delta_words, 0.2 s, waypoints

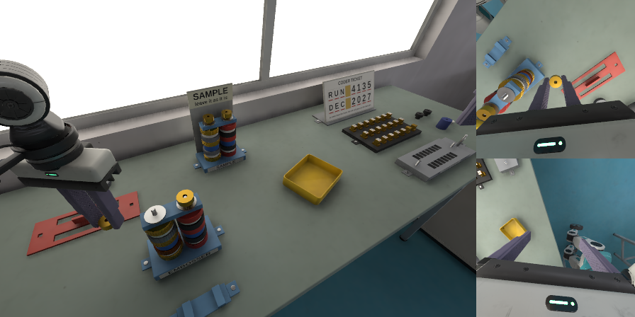R 346 156 201, 0 100 0, 5 0 -100, 128. L -257 359 225, 0 100 0, -100 0 9, 31. Base. Head -4 41. Camera 1328, 0 66 75, 100 0 0

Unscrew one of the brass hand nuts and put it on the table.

R right 0 L left 12 down 31 away 1 cw 29 close 11 B500500500
